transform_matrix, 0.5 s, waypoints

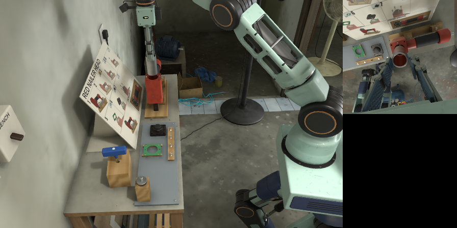R 577 -298 290, 0 0 -100, 21 -98 0, 39. Base. Camera 293 633 783, 17 -75 -64, -98 -19 -4
matrix: 0.977 0.214 -0.003 0.577 0.214 -0.977 0.000 -0.298 -0.003 0.000 -1.000 0.290; gripper: 0.039
base: 0.000 0.000 0.000

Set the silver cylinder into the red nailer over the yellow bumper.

matrix: 0.977 0.214 0.006 0.577 0.214 -0.977 -0.003 -0.297 0.005 0.004 -1.000 0.280; gripper: 0.020
